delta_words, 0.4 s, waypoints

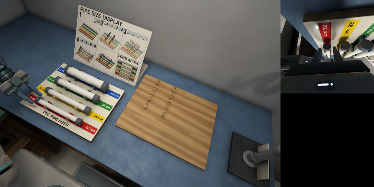R -421 622 359, 64 71 -30, 43 0 90, 37. Base. Camera 1493, 8 83 55, 100 -9 0

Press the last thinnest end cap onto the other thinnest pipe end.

R left 18 up 80 near 32 tipaway 3 tipleft 6 B500500500
